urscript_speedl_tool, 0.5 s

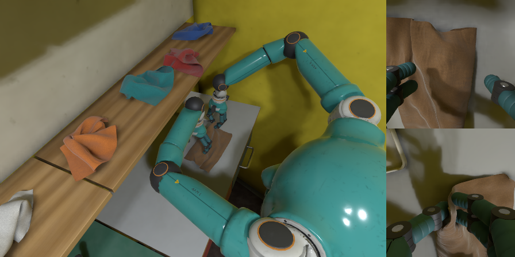R 49 783 794, -11 99 -1, 81 8 -58, 0, tips 0 -8 146, 12 9 147, -12 9 148. L -41 774 659, -3 100 7, -82 -6 57, 79, tips 0 48 146, 12 -48 147, -12 -47 147. Base. Camera 1659, -5 71 70, 100 7 0

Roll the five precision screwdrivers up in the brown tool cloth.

speedl(in_tool([-0.007, -0.006, -0.027, 0.06, -0.04, 0.00]), a=5) # right
rq_move(255) # right
set_thumb([0.000, 0.000, 0.000]) # right
set_index([0.000, 0.000, 0.000]) # right
set_middle([0.000, 0.000, 0.000]) # right
speedl(in_tool([-0.031, 0.004, -0.001, -0.05, -0.03, 0.00]), a=5) # left
rq_move(95) # left
set_thumb([0.000, 0.000, 0.000]) # left
set_index([0.000, 0.000, 0.000]) # left
set_middle([0.000, 0.000, 0.000]) # left
set_base([0.000, 0.000, 0.000])
